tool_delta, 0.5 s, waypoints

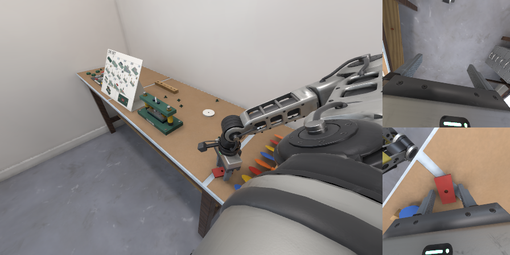R 119 473 309, 0 100 0, -24 0 97, 55. L -424 124 66, 0 100 0, -70 0 -72, 110. Base. Head -46 40. Camera 1268, 0 64 76, 100 0 0

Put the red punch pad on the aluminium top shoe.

R500500500500500500470 L500500500 B500500500 E500500
